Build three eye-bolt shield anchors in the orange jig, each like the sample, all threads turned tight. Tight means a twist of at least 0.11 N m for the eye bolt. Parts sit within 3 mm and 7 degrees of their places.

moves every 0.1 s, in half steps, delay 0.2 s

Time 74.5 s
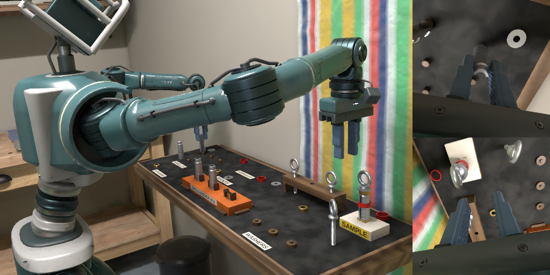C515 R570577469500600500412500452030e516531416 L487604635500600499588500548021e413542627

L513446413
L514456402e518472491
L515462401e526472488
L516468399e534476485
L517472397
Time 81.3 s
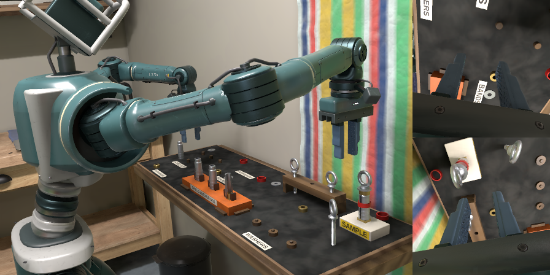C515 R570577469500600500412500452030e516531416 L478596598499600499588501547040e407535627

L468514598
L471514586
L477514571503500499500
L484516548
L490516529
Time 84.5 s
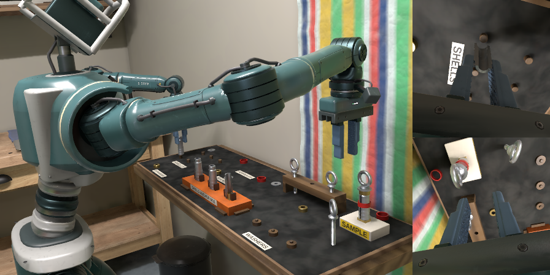C515 R570577469500600500412500452030e516531416 L469603624500600500588500548021e395540629

L534462403
L536466399
L534470399
L535474397
L535476397e575472474
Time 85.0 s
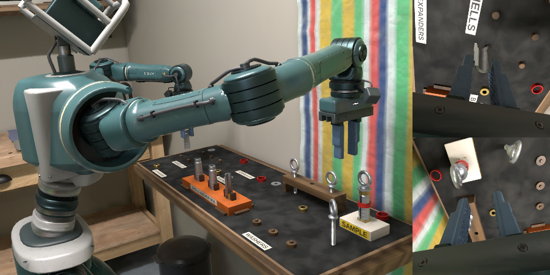C515 R570577469500600500412500452030e516531416 L478593599500600500588500548021e409534627

L535478397e576470468
L535478397e578474462
L536480398e579478456
L536482398e578478449
L536484398
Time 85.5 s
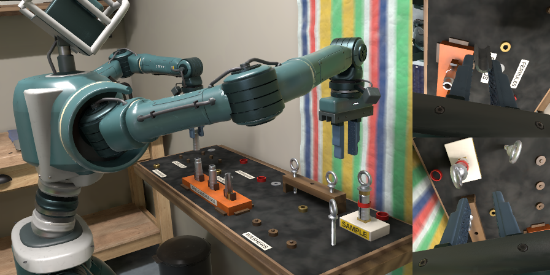C515 R570577469500600500412500452030e516531416 L488587571500600500588500548021e430527617

L537484396
L535486395500502500500
L535488395
L537490396
L537494396e557490414
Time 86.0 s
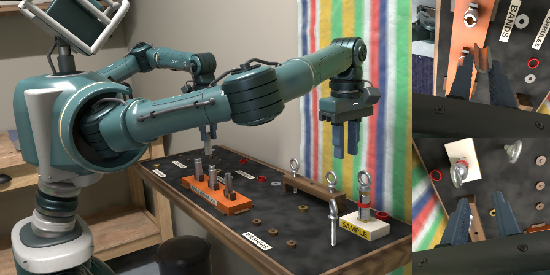C515 R570577469500600500412500452030e516531416 L498583542499600501588500547021e450523599

L535498395
L536508398
L535522401
L527540426
L513562464
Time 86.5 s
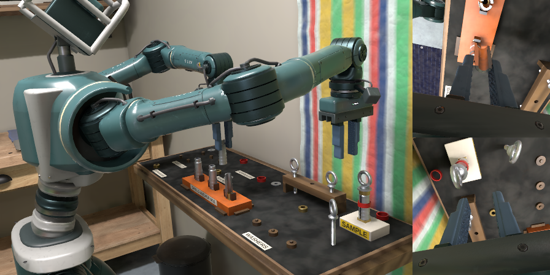C515 R570577469500600500412500452030e516531416 L508584514499600501588501547021e465524575

L503564493498500499500
L499550502
L501528503
hold
hold
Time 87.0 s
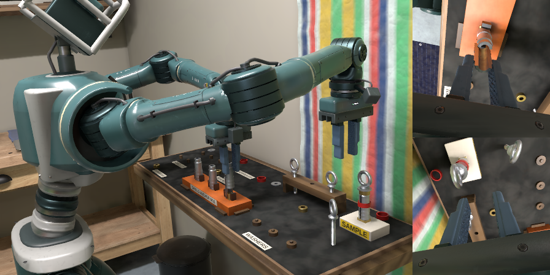C515 R570577469500600500412500452030e516531416 L509597510499600500588501547021e468531571

L500500500
hold
L499500502
L497502505501498498500
L497504507
L496508503
L499510502
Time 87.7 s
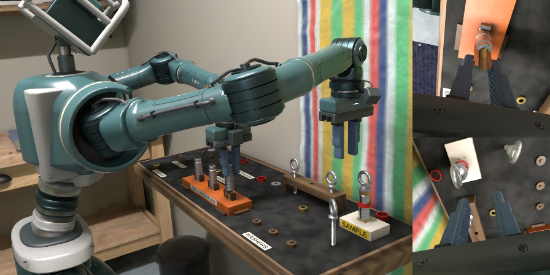C515 R570577469500600500412500452030e516531416 L509598511500600500588500548021e467531572

L500512500
L500512500
L500512500
L500512500
L500514500
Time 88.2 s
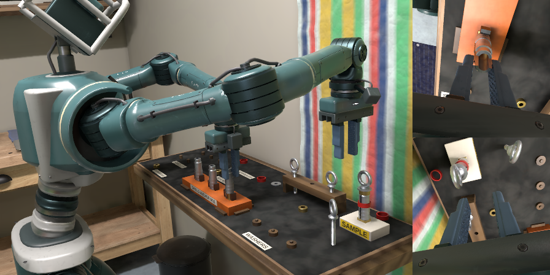C515 R570577469500600500412500452030e516531416 L509601511500600500588500548021e468532572

L500512500
L500510500
L500508500
hold
L500502500
